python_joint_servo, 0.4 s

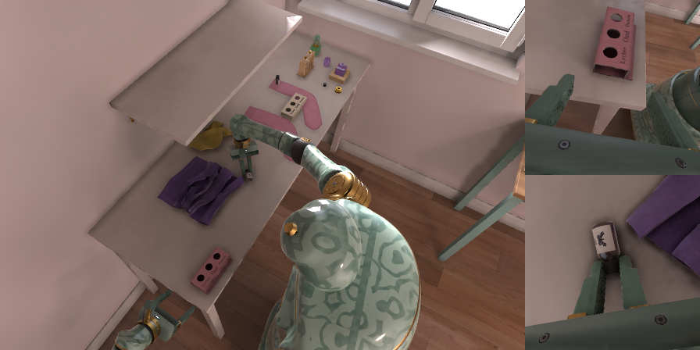R joints 49 48 -32 49 116 -126 -94, 455 -478 16, -25 32 -91, 80 60 -1, 17. L joints 52 42 -59 88 -91 79 78, 458 110 86, -18 -80 -58, -97 23 -1, 83. Torso joints 313. Base. Camera 143 293 1226, 17 -53 -83, -94 -33 2
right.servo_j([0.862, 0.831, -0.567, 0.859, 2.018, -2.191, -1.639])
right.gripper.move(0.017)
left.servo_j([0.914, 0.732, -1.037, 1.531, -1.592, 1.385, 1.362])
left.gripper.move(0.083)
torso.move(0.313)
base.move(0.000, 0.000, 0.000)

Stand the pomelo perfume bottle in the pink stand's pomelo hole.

right.servo_j([0.855, 0.886, -0.572, 0.978, 2.096, -2.238, -1.541])
right.gripper.move(0.010)
